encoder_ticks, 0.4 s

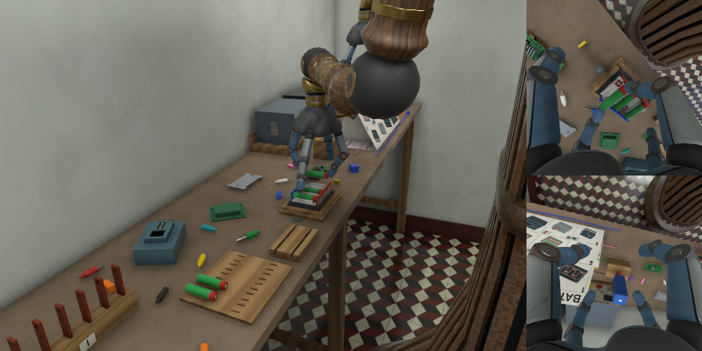R joints 102 77 -120 118 63 -71 -33, 398 -549 278, 0 0 -100, 53 85 0, 121, tips 0 -70 179, 70 0 179, 0 70 179, -70 0 179. L joints -12 9 -43 86 6 -93 56, 413 -149 93, 0 1 -100, -100 -1 0, 59, tips 0 39 179, 116 0 177, 0 -40 179, -119 0 176. Torso joints 634. Base. Camera 35 820 513, 46 -80 -39, -88 -47 -5
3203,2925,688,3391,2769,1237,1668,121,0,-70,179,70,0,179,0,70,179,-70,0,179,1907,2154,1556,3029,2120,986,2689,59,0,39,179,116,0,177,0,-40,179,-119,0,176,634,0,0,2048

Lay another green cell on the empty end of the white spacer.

3203,2925,688,3390,2769,1237,1668,121,0,-71,178,70,0,179,0,70,179,-70,0,179,1906,2154,1557,3026,2121,992,2688,45,0,31,176,116,0,177,0,-29,175,-119,0,176,634,0,0,2048
